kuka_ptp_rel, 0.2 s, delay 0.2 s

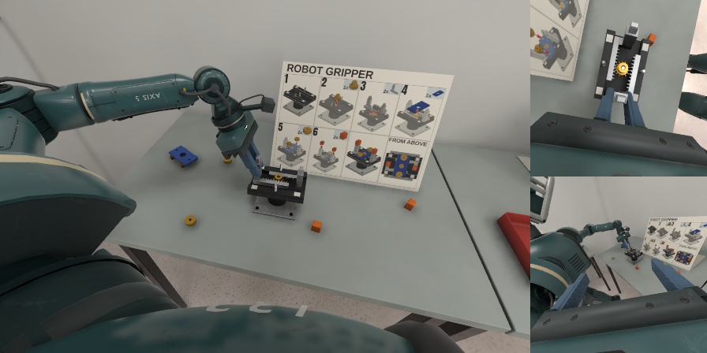R joints 1 54 48 119 -37 92 -32, 280 -302 363, 17 97 -19, 98 -18 -5, 110. L joints 73 74 -75 111 -81 71 -37, 432 283 111, 13 -38 -92, -94 -33 0, 19. Torso joints 355. Base. Head 33 45. Camera 98 44 485, 60 38 -70, 54 -84 0

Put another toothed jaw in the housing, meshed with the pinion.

L: PTP_REL {A1 -0.50, A2 -0.09, A3 -0.21, A4 -0.13, A5 -0.33, A6 -0.57, A7 -0.17}
L: GRIP(11.3)
